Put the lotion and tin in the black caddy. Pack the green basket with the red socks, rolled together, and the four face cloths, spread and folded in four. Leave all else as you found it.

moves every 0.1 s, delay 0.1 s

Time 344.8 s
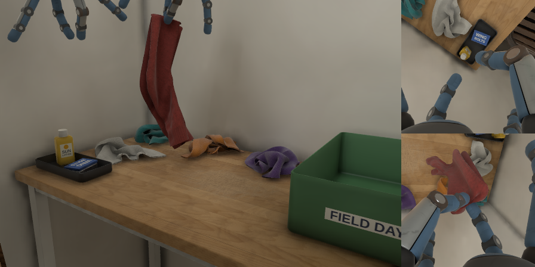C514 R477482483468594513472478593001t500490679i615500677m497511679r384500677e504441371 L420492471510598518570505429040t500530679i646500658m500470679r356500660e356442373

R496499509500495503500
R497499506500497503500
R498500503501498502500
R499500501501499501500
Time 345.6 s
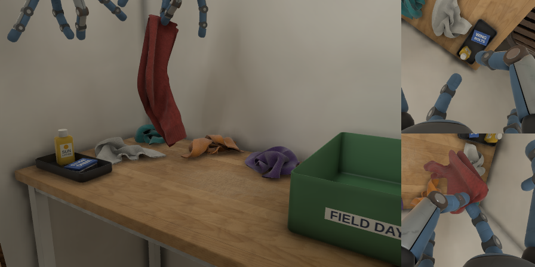C514 R475483487462592511467476591001t500490679i615500677m497511679r384500677e507438377 L420492471510598518570505429040t500530679i646500658m500470679r356500660e356442373

hold
hold
hold
hold
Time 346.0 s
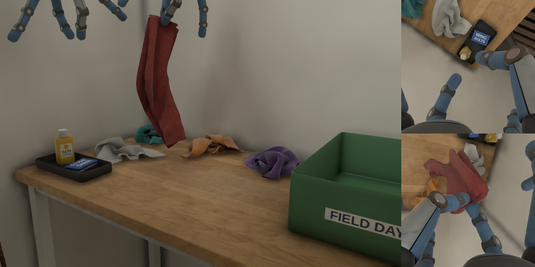C514 R475483487462592511467476591001t500490679i615500677m497511679r384500677e507438377 L420493471510598518570505429040t500530679i646500658m500470679r356500660e356442373

hold
hold
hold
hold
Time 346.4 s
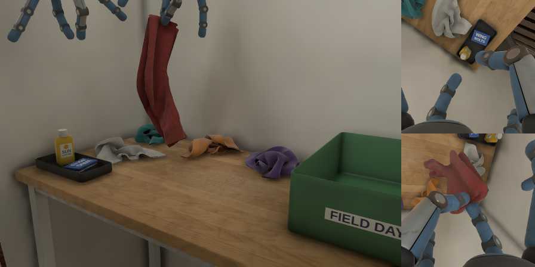C514 R475483487462592511467476591001t500490679i615500677m497511679r384500677e507438377 L420492471510598518570505429040t500530679i646500658m500470679r356500660e356442373

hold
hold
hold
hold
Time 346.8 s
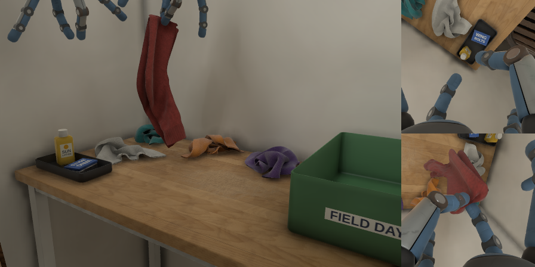C514 R475483487462592511467476591001t500490679i615500677m497511679r384500677e507438377 L420492471510598518570505429040t500530679i646500658m500470679r356500660e356442373

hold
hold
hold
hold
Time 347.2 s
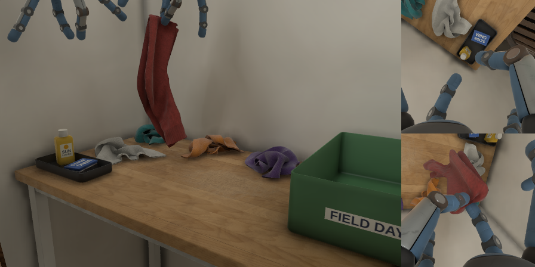C514 R475483487462592511467476591001t500490679i615500677m497511679r384500677e507438377 L420492471510598518570505429040t500530679i646500658m500470679r356500660e356442373

R500502497
R501506494499499500500
R502510492498500501500
R503512491498500501500
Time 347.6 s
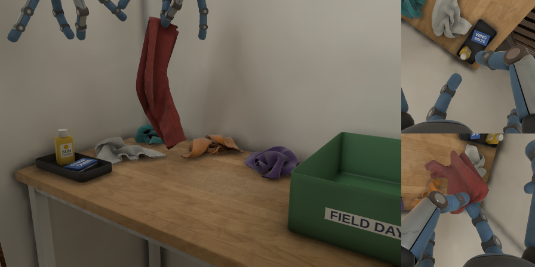C514 R476485486462592509466477591001t500490679i615500677m497511679r384500677e507438377 L420492471510598518570505429040t500530679i646500658m500470679r356500660e356442373

R503515490498500500500
R504516488497500500500
R504516487497500500500
R504516487498500500500
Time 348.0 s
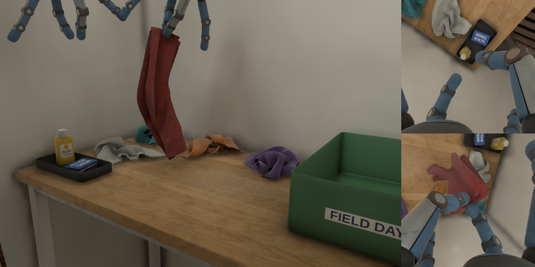C514 R477491482461592506467480592001t500490679i615500677m497511679r384500677e505439374 L420492471510598518570505429040t500530679i646500658m500470679r356500660e356442373

R504515486498500500500
R504514485498500500500
R505514485
R504514484498499500500
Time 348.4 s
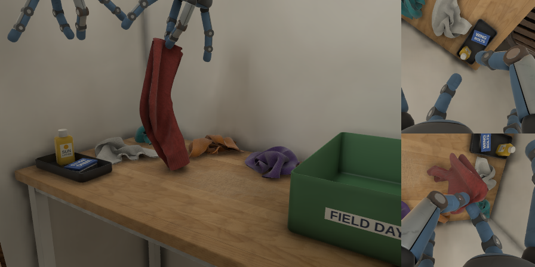C514 R479499476461592503467483593001t500490679i615500677m497511679r384500677e503441370 L420492471510598518570505429040t500530679i646500658m500470679r356500660e356442373

R505513484
R505513485499500499500
R504513484499500499500
R505513484498499500500
